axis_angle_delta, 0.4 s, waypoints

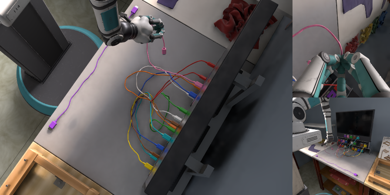R 513 246 142, 39 68 -62, 76 14 63, 3, tips 0 -10 144, 9 -3 145, 5 7 145, -6 8 145, -10 -4 145. Base. Camera 748 -244 1274, -11 19 -98, 85 53 1

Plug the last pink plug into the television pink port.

position: -2.3 2.4 -6.4; rotation: -0.83 0.54 -0.11 2.0; gripper: 0.0; thumb: 0.0 0.9 -0.5; index: -1.5 0.6 -1.0; middle: -0.9 -1.2 -1.0; ring: 0.9 -1.3 -1.0; little: 1.5 0.6 -1.0
